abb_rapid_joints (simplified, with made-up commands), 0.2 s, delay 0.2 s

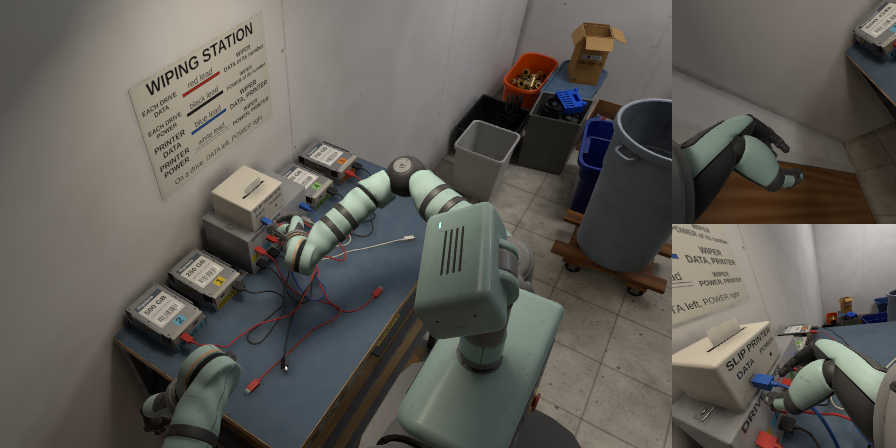R joints 90 48 -95 100 73 -122 -127, 610 -222 162, 87 -1 -50, -1 -100 -1, 15, tips 12 20 104, 13 59 105, 5 36 61. L joints 68 83 -45 131 112 -131 128, 421 314 232, -8 16 -98, -91 -42 0, 16, tips 13 -19 104, 13 -59 105, 6 -36 62. Torso joints 287. Base. Camera -31 488 1132, 38 -59 -71, -84 -54 0
T_ROB_R: MoveAbsJ [89.6,48.2,-95.3,100.2,72.6,-121.7,-127.1], v10, fine, tool0;
T_ROB_R: g_MoveTo 14.6;
T_ROB_R: Set_thumb [12.3,20.4,104.2];
T_ROB_R: Set_index [12.8,59.2,105.2];
T_ROB_R: Set_middle [5.0,36.1,61.3];
T_ROB_L: MoveAbsJ [68.1,83.3,-45.2,131.4,112.4,-130.5,127.5], v10, fine, tool0;
T_ROB_L: g_MoveTo 16.0;
T_ROB_L: Set_thumb [12.6,-19.3,104.3];
T_ROB_L: Set_index [12.6,-59.4,105.3];
T_ROB_L: Set_middle [5.6,-36.4,62.2];
Set_torso [286.6];
Set_base [0.0,0.0,0.0];

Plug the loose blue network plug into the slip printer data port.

T_ROB_R: MoveAbsJ [89.6,48.1,-95.2,100.1,72.8,-121.8,-127.1], v10, fine, tool0;
T_ROB_R: g_MoveTo 7.5;
T_ROB_R: Set_thumb [12.5,25.8,104.2];
T_ROB_R: Set_index [12.9,53.0,105.3];
T_ROB_R: Set_middle [4.9,36.5,62.0];
T_ROB_L: Set_thumb [12.7,-19.5,104.2];
T_ROB_L: Set_index [12.4,-59.3,105.3];
T_ROB_L: Set_middle [5.5,-36.9,62.3];
